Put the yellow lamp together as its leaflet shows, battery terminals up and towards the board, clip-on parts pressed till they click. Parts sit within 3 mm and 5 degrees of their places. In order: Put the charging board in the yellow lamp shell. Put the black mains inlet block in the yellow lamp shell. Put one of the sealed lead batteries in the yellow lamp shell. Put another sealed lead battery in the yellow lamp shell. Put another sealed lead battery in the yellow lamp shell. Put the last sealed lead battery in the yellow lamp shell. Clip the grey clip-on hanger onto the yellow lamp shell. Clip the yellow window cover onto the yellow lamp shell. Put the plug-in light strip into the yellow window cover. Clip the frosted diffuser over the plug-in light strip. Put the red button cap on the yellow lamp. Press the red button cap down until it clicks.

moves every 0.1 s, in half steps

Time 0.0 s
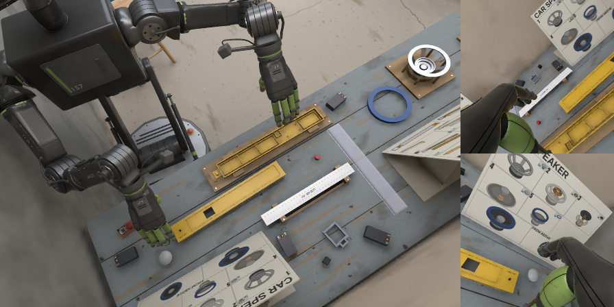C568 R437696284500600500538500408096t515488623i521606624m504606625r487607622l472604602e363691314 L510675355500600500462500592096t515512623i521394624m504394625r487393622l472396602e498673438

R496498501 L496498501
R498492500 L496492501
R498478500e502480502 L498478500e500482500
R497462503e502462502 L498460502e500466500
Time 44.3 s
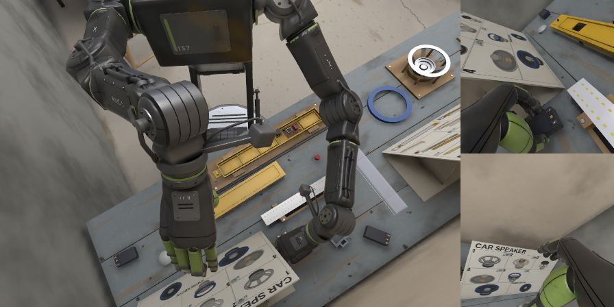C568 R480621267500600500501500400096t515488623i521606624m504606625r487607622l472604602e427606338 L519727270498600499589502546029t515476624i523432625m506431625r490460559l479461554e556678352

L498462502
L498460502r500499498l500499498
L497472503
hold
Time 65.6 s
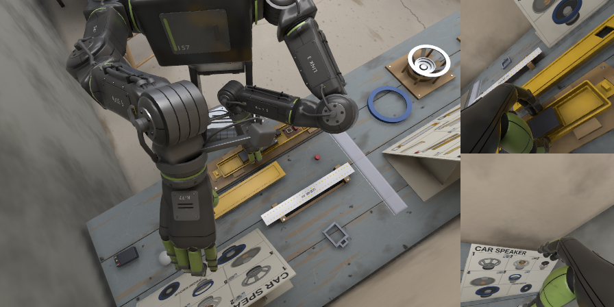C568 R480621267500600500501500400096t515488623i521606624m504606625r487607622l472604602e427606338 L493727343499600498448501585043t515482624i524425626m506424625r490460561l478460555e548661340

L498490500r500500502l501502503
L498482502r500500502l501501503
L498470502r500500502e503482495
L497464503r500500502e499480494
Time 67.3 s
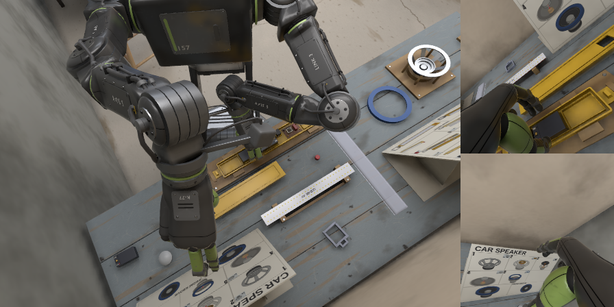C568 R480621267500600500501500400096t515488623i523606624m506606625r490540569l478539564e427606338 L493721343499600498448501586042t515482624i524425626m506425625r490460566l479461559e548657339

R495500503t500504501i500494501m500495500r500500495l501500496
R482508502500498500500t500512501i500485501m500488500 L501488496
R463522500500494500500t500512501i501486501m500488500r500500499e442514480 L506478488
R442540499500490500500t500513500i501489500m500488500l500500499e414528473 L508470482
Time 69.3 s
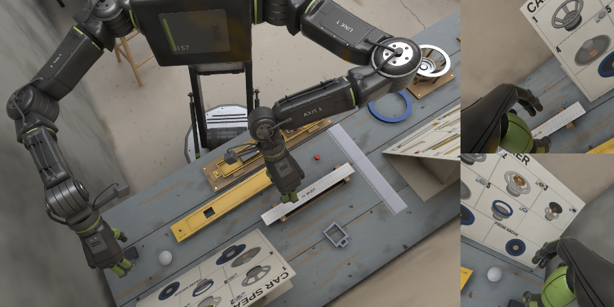C568 R415692262501600499539499408046t515516624i524577625m506578625r490540566l478539559e360651346 L514698304500600500448500585042t515482624i524425626m506425625r490460566l479461559e571632351

R438582498500490500500
R440582497500490498500
R440582497498490498500
R444578498498490500500
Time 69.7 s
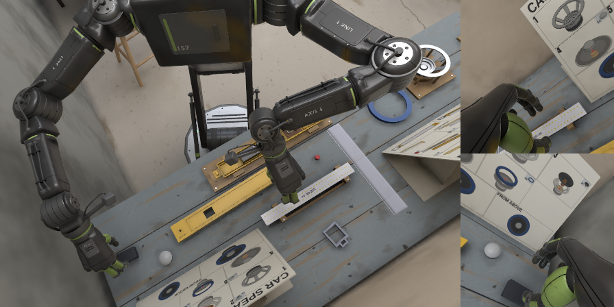C568 R403708261502600499546498411046t515516624i524577625m506578625r490540566l478539559e357658351 L514698304500600500448500585042t515482624i524425626m506425625r490460566l479461559e571632351

R452566499498492500500
R465552500500494500500
R475538499500496500500
R488518501
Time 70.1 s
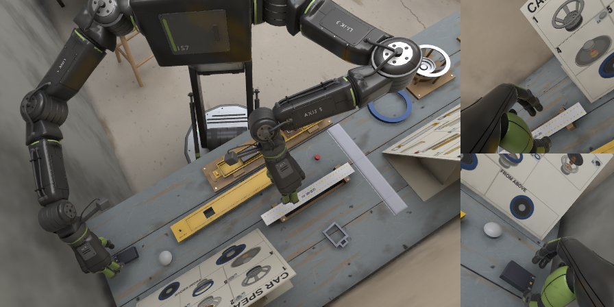C568 R394721260502600499550498414046t515516624i524577625m506578625r490540566l478539559e357663352 L514698304500600500448500585042t515482624i524425626m506425625r490460566l479461559e571632351

R497504503
R500498502
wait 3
R502496502
R504496501 L502498502
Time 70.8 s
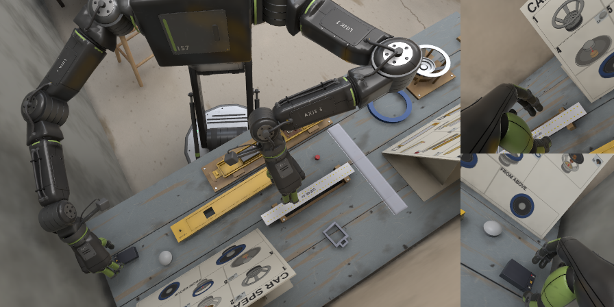C568 R394721260502600499550498414046t515516624i524577625m506578625r490540566l478539559e357664352 L514698304500600500448500585042t515482624i524425626m506425625r490460566l479461559e571632351

R504496501
hold
hold
R513502503500504500500
R524508505500508500500
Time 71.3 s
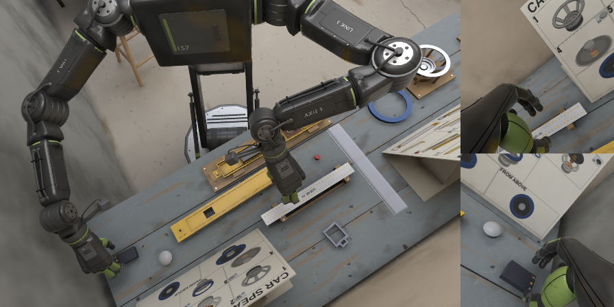C568 R396722259502600499549498413046t515516624i524577625m506578625r490540566l478539559e358664352 L514698304500600500448500585042t515482624i524425626m506425625r490460566l479461559e571632351

R522520505
R509528504
R501530504e509508496
R498524502
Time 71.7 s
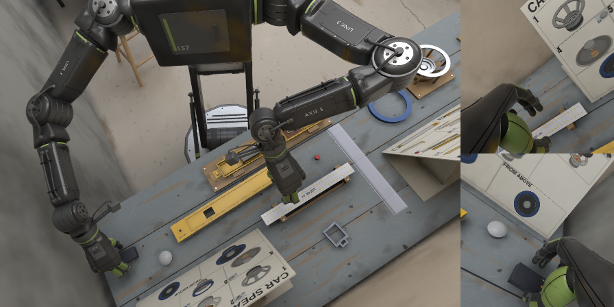C568 R398728260502600499547498412046t515516624i524577625m506578625r490540566l478539559e359666352 L514698304500600500448500585042t515482624i524425626m506425625r490460566l479461559e571632351

R500514500
R500510502
R503504503
hold
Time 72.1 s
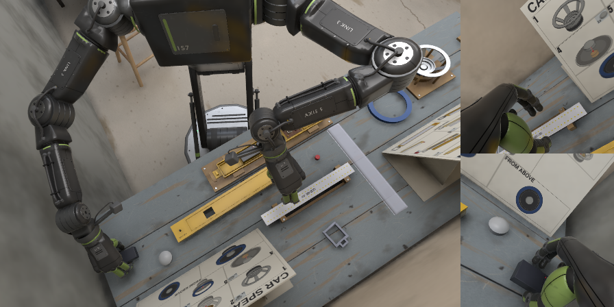C568 R398730260502600499547498412046t515516624i524577625m506578625r490540566l478539559e360667351 L514698304500600500448500585042t515482624i524425626m506425625r490460566l479461559e571632351

hold
Rt500506500i500495500m500495500
hold
Ri500495500m500495500
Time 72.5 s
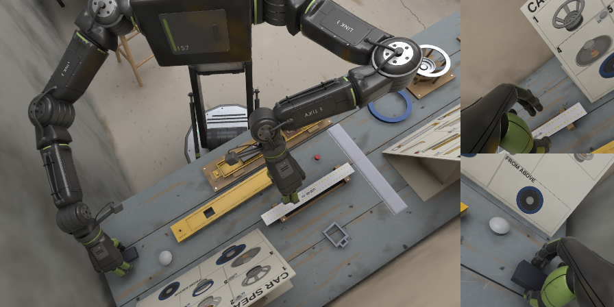C568 R398731260502600499547498412037t515521624i524573625m506574625r490540566l478539559e360667351 L514698304500600500448500585042t515482624i524425626m506425625r490460566l479461559e571632351

Rt500504500i500496500m500495500
Rt500504500i500496500m500495500
Ri500496500m500495500
Rt500504499i500498499m500498499r500500499
Rt501516496i499494498m500494497r500500497l501501498
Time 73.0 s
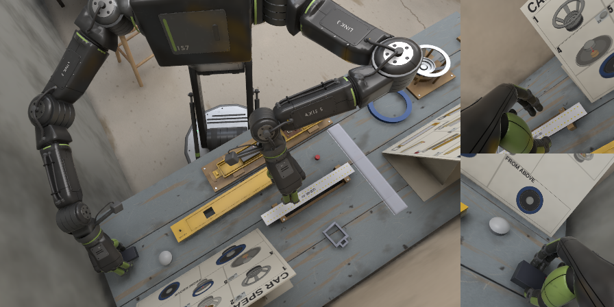C568 R398731260502600499547498412032t515522625i524570625m506570625r490540566l478539559e360667351 L514698304500600500448500585042t515482624i524425626m506425625r490460566l479461559e571632351

Rt502526492i499489497m500489496
Rt502528491i498487497m500488496r500500497l501500497
R500496502i498486496m499487495r500500497l500500498
R500492502m499486495r500500497l500500498
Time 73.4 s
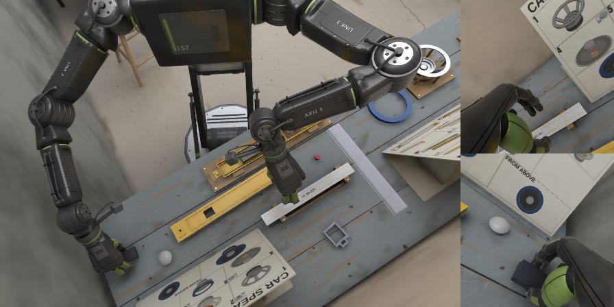C568 R398731260502600499547498412029t515525624i523569625m506570625r490540562l479539556e360667351 L514698304500600500448500585042t515482624i524425626m506425625r490460566l479461559e571632351

R500486502r500500497l500500498
R500476502t503527491r500500497l501501498
R500470502
R500462502i499487497r500501497l500501498 L500498502
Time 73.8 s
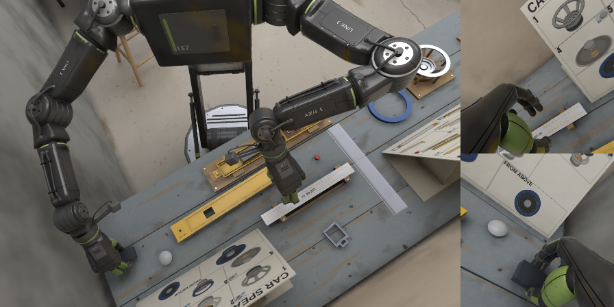C568 R398727260502600499547498412029t515525624i523569625m506569625r490540559l479540553e359666352 L514698304500600500448500585042t515482624i524425626m506425625r490460566l479461559e571632351

R503458503
R511460512500502500500
R524464523r499501499l500501499
R539464534500504500500
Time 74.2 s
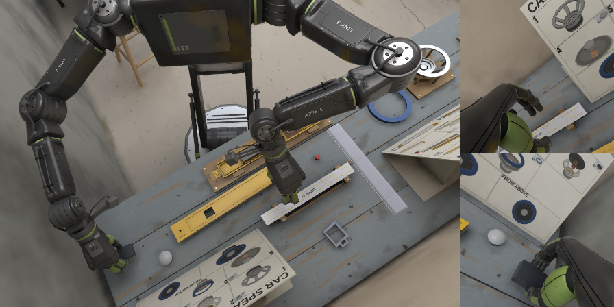C568 R401719262502600498546498411029t515525624i523569625m506569625r490541557l479541552e356663353 L514698304500600500448500585042t515482624i524425626m506425625r490460566l479461559e571632351

R551464546500504500500
R562466556500506500500r500502499
R568474563500506502500
R572482566500506502500e500498500
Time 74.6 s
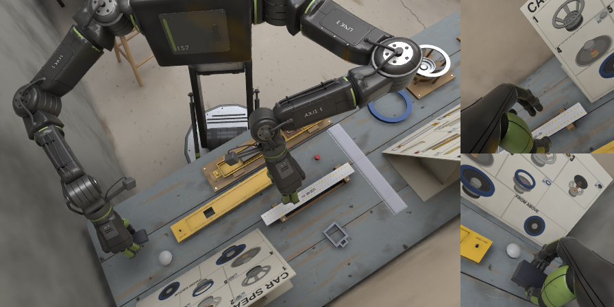C568 R411713271501600498543498410029t515525624i523569625m506569625r490543556l478542551e353661355 L514698304500600500448500585042t515482624i524425626m506425625r490460566l479461559e571632351

R570492564502508500500e503502497
R564498557
R557506551502504500500
R541508538500504500500
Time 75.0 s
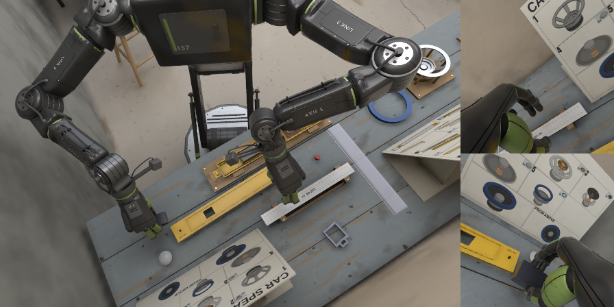C568 R425712284501600498539498408029t515525624i523569625m506569625r490543556l478542551e354663355 L514698304500600500448500585042t515482624i524425626m506425625r490460566l479461559e571632351

R529510526
R514506515
hold
hold
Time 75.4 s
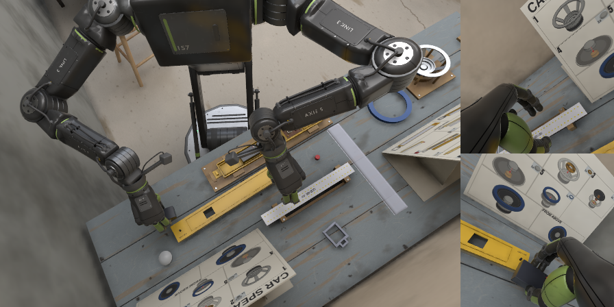C568 R431714289501600498538498407029t515525624i523569625m506569625r490543556l478542551e355665354 L514698304500600500448500585042t515482624i524425626m506425625r490460566l479461559e571632351

hold
B498502501
R500496502500502500500 B494509505
R503496503 B488518511
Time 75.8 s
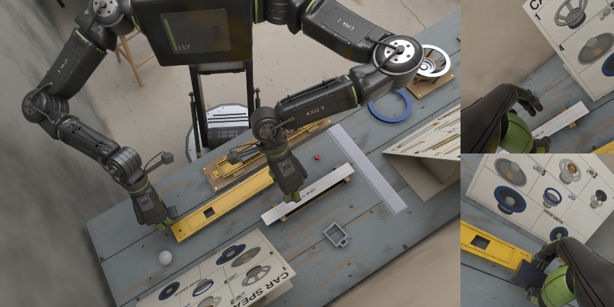C568 R433714289502600498538498407029t515525624i523569625m506569625r490543556l478542551e357665355 L516698305501600500447500585042t515482624i524425626m506425625r490460566l479461559e573632353

L508498506 B481527517
B474536521
B469543525
B465547528
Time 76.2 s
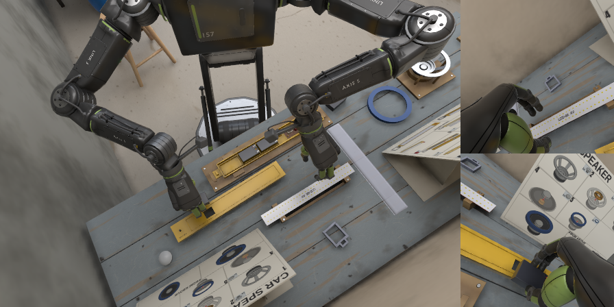C568 R459714301501600498544498410029t515525624i523569625m506569625r490543556l478542551e376665359 L541698322500600500441500581042t515482624i524425626m506425625r490460566l479461559e591632371

R498498500 B462551531
B461553532
B461553532
B463550531
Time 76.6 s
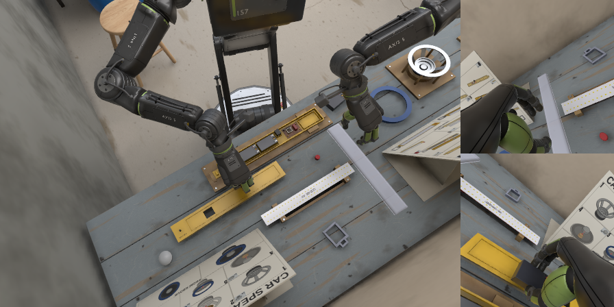C568 R493714318501600498552498415029t515525624i523569625m506569625r490543556l478542551e404665369 L572698347500600500434500575042t515482624i524425626m506425625r490460566l479461559e617632400

B466547529
B469543526
B474536521
B480528516
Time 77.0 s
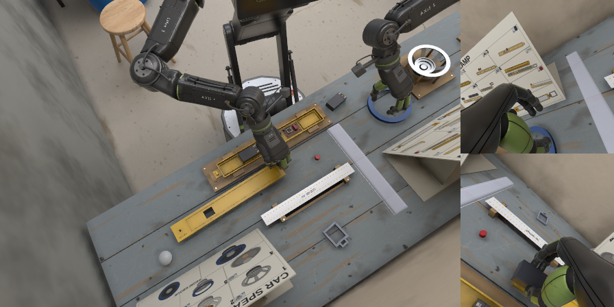C568 R518714334501600498558498419029t515525624i523569625m506569625r490543556l478542551e426665378 L595698369500600500429500570042t515482624i524425626m506425625r490460566l479461559e636633427

B487519511
B493510506
hold
hold
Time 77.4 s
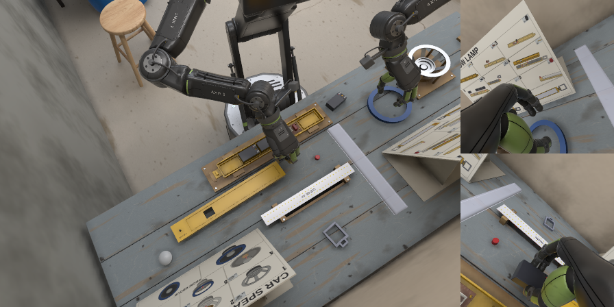C568 R522714337501600499560498420029t515525624i523569625m506569625r490543556l478542551e432665381 L599698373500600500428500569042t515482624i524425626m506425625r490460566l479461559e641633434

hold
hold
hold
hold
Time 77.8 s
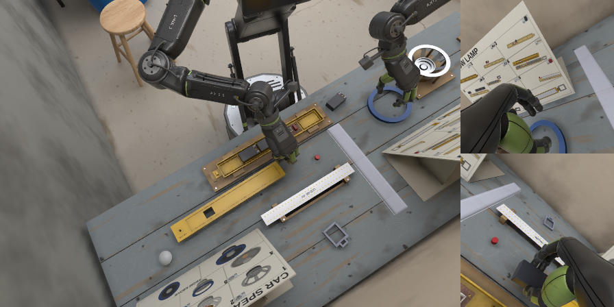C568 R522714337501600499560498420029t515525624i523569625m506569625r490543556l478542551e432665381 L599698373500600500428500569042t515482624i524425626m506425625r490460566l479461559e641633434

hold
hold
hold
R501496504
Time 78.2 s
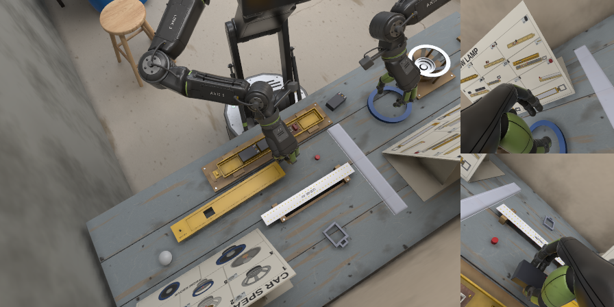C568 R522714337501600499560498420029t515525624i523569625m506569625r490543556l478542551e432665381 L599698373500600500428500569042t515482624i524425626m506425625r490460566l479461559e641633434

R510488518500502500500
R523480536
R537482553500504500500
R546490565500508500500
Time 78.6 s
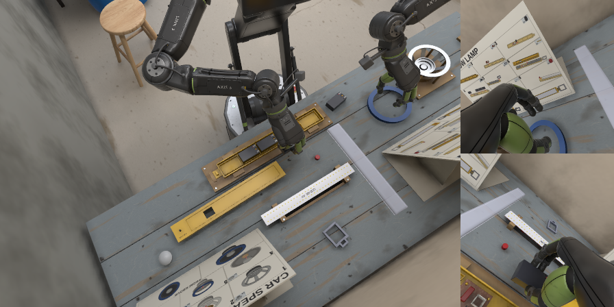C568 R528711346502600499557498418029t515525624i523569625m506569625r490543556l478542551e435666380 L598698373500600500428500569042t515482624i524425626m506425625r490460566l479461559e641632434

R552504576500508500500
R556514582500508502500
R550522577500508502500
R541526562500506500500e551528499
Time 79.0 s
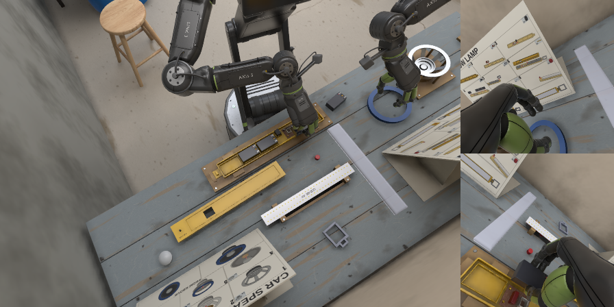C568 R539715362501600499552498415029t515525624i523569625m506569625r490543556l478542551e446673379 L599698373500600500428500569042t515482624i524425626m506425625r490460566l479461559e641633434

R531526546500504500500
R520520532
R508512519
Rt501527491i499486496m500487496
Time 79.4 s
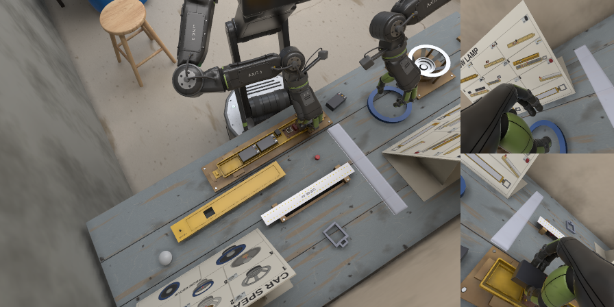C568 R543719367501600499551498414029t515525624i523569625m506569625r490543556l478542551e452677379 L599698373500600500428500569042t515482624i524425626m506425625r490460566l479461559e641632434

hold
hold
hold
hold
R496498501
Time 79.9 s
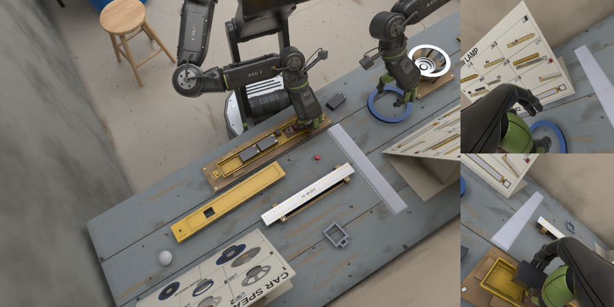C568 R543719367501600499551498414029t514525624i524569625m507570625r490543556l478542551e452677379 L599698373500600500428500569042t515482624i524425626m506425625r490460566l479461559e641632434

Rt504526492m499486495
R498498500
hold
hold
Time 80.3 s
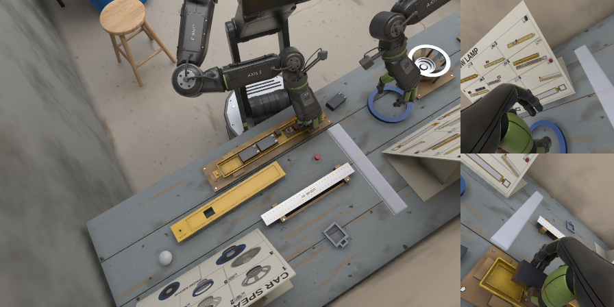C568 R543719367501600499551498414029t515525624i524569625m506569625r490543556l478542551e452677379 L599698373500600500428500569042t515482624i524425626m506425625r490460566l479461559e641632434

R513496520505502503500
R526498535509502504500
R526502533512502506500
R517508521512502508500
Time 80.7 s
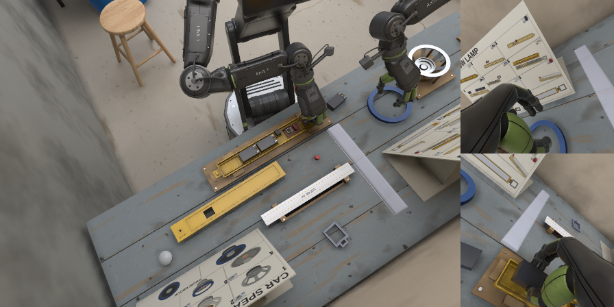C568 R547720372498600504550505414029t515525624i524569625m506569625r490543556l478542551e459678379 L599698373500600500428500569042t515482624i524425626m506425625r490460566l479461559e641632434

R508514508514500507500
R500520500514500507500
R493518495
R493510497502500502500
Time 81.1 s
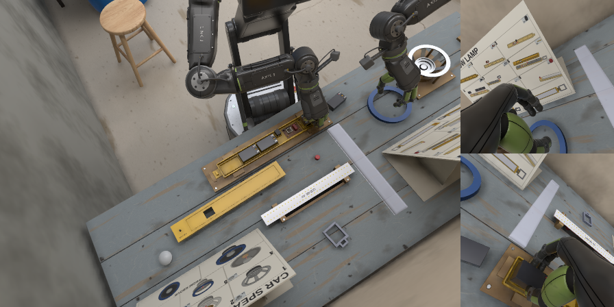C568 R548723373493599513549515414029t515525624i524569625m506569625r490543556l478542551e461679379 L599698373500600500428500569042t515482624i524425626m506425625r490460566l479461559e641632434

R494506499
R496504501
R500502500
R504502499
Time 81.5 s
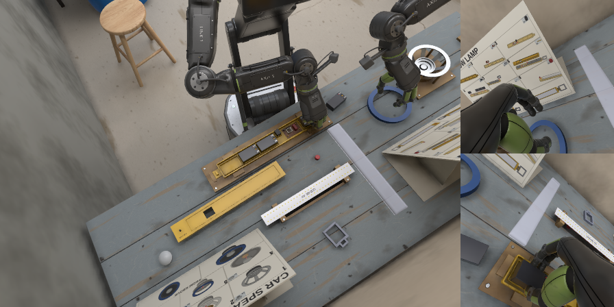C568 R547725373493599513549515414029t515525624i524569625m506569625r490543556l478542551e461680379 L599698373500600500428500569042t515482624i524425626m506425625r490460566l479461559e641632434

R502500498498500498500
R498500498495500495500
R497500503488500492500
R494502508481500490500t504527491e485506506
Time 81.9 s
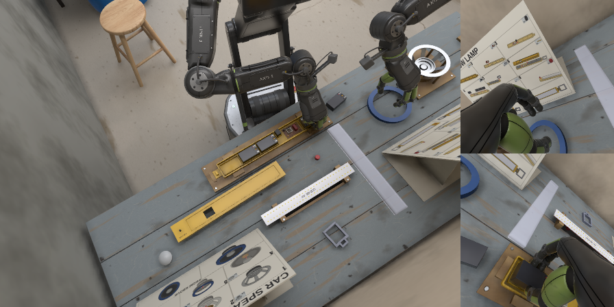C568 R548726372496600509550510414029t515525624i524569625m506569625r490543556l478542551e460681380 L599698373500600500428500569042t515482624i524425626m506425625r490460566l479461559e641632434

R494502508481500490500
R495502507486500491500
R495504505
R497506505
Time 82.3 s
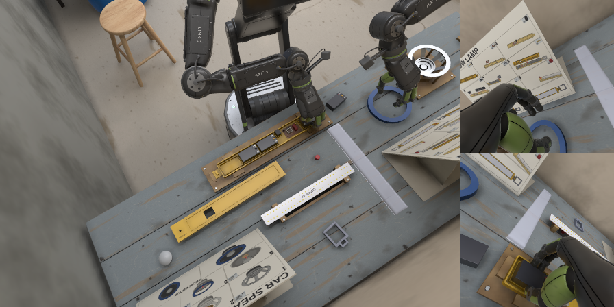C568 R547727373502600499550498413029t516525624i524569625m506569625r490543556l478542551e457682381 L599698373500600500428500569042t515482624i524425626m506425625r490460566l479461559e641633434

hold
hold
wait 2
R498498502t502521494i499490497m500490496
Rt501507499i499497500m500496499
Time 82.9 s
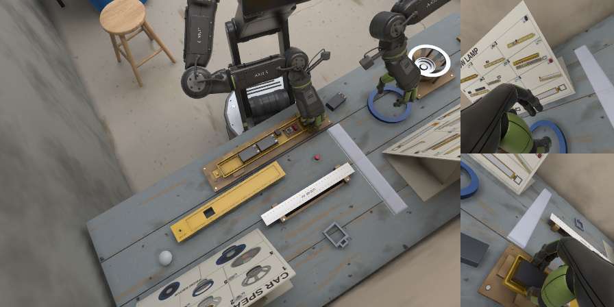C568 R547727373502600499550498413029t515525624i524569625m506569625r490543556l478542551e457682382 L599698373500600500428500569042t515482624i524425626m506425625r490460566l479461559e641633434

Rt500499500i500501500m500501500
Rt500497500i500503500m500503500
Rt500495500i500505500m500504500
Rt500493500i500505500m500504500r500498504l501498502
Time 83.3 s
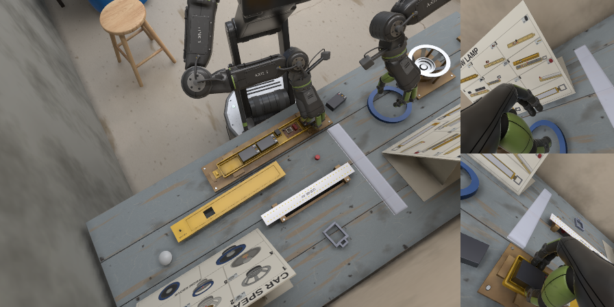C568 R547727373502600499550498413034t515524624i524573625m507573625r490543556l478542551e457682382 L599698373500600500428500569042t515482624i524425626m506425625r490460566l479461559e641633434

Rt500492501i500502500r500499503l501497503
Rt500492501m500503500r500498506l500498506
R498498500t500498500r500500504
R498492500t500501500r500500504
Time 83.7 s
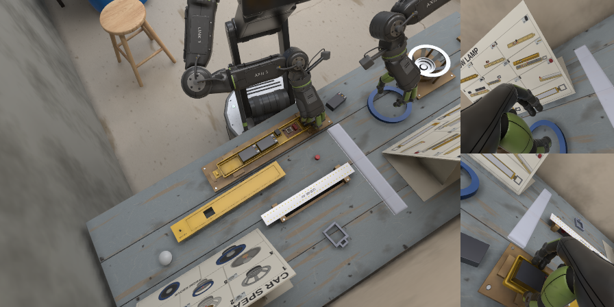C568 R547727373502600499550498413044t515516624i524575625m506575625r490541562l478539557e457682382 L599698373500600500428500569042t515482624i524425626m506425625r490460566l479461559e641633434

R498482500t500502500r500500502l501500502
R498470500t500502500r500500502
R501462504t500499500i500503500m500502500r500500502l500500502
R513464513500496500500l500500501
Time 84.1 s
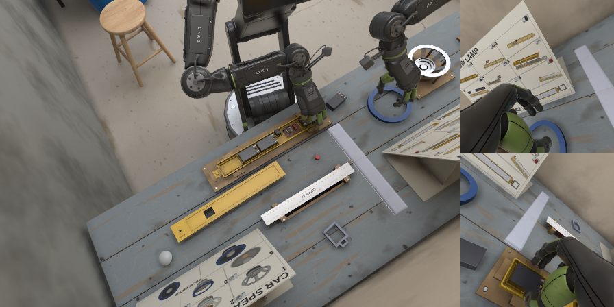C568 R547722373502600499550498413043t515518624i524576625m507576625r490541565l479539559e457681380 L599698373500600500428500569042t515482624i524425626m506425625r490460566l479461559e641633434

R530472524500492500500r500499501
R550480538498488500500t500499500r500499501e554496492
R563490549500486500500e567500497
R563502551500484500500e566506503
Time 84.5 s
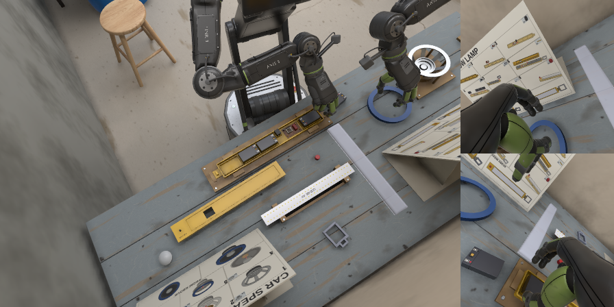C568 R557718381502600499557498418046t515516624i524578625m507578625r490540566l479539559e468680379 L599698373500600500428500569042t515482624i524425626m506425625r490460566l479461559e641632434

R558510546500484500500e562510510
R545514537500488500500e547508510
R531514526500492500500
R513508513
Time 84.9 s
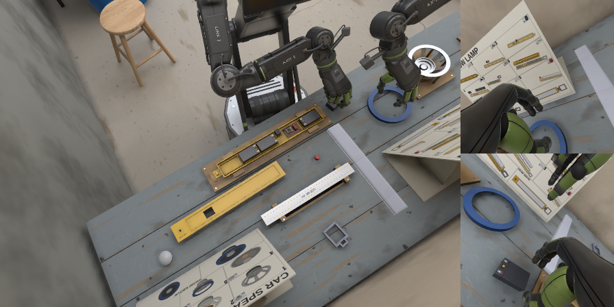C568 R568721389501600499564498423047t515516624i524578625m507578625r490540566l479539559e479682381 L599698373500600500428500569042t515482624i524425626m506425625r490460566l479461559e641633434

hold
hold
R512502509
R526508517
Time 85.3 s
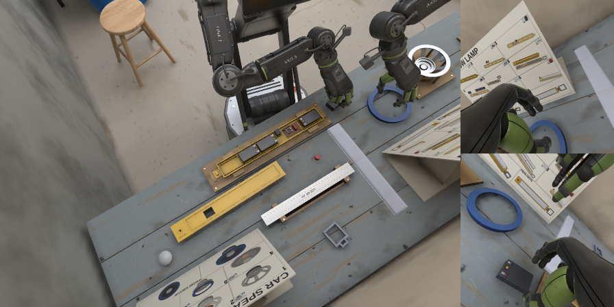C568 R569721390501600499564498424047t515516624i524578625m507578625r490540566l479539559e480682382 L599698373500600500428500569042t515482624i524425626m506425625r490460566l479461559e641633434

R522520515
R508530508
R498530502
R496524501
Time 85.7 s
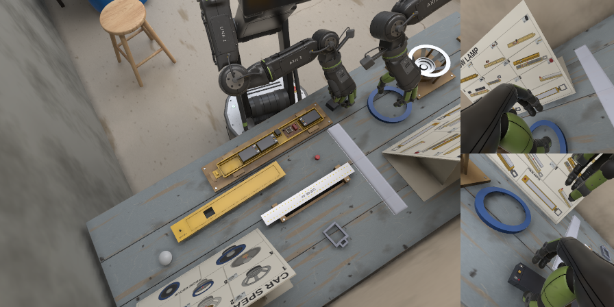C568 R573727392501600499565498424047t515516624i524578625m507578625r490540566l479539559e483685384 L599698373500600500428500569042t515482624i524425626m506425625r490460566l479461559e641633434

R496518501
R498512500
hold
hold
